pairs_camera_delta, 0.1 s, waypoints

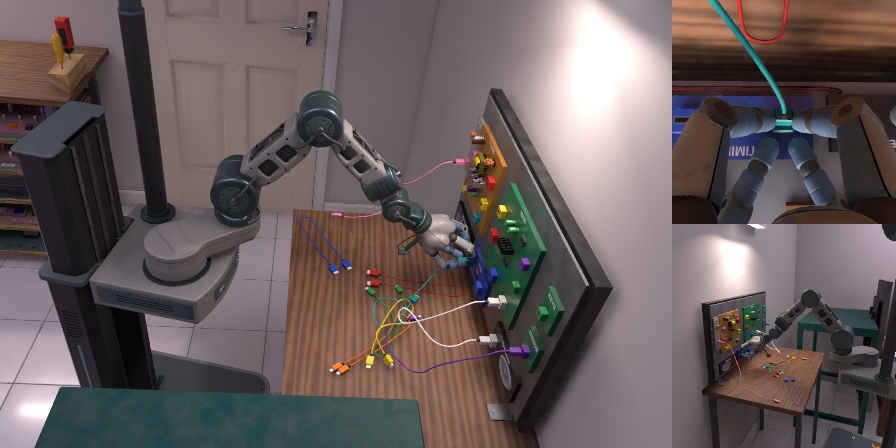R 336 81 1478, 74 50 45, 44 -87 23, 24, tips 0 -23 157, 22 0 156, 0 20 157, -20 0 157. Base. Camera 1068, 9 -78 -62

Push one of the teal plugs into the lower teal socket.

position x=-39 y=-11 z=-9 rotation rx=+0.1 ry=+0.0 rz=-1.0 grip=+18 thumb thumb_x=+0 thumb_y=-9 thumb_z=+0 index index_x=+10 index_y=+0 index_z=+0 middle middle_x=+0 middle_y=+11 middle_z=+0 ring ring_x=-10 ring_y=+0 ring_z=+0 | base forward=+0 left=+0 turn_left=+0.0
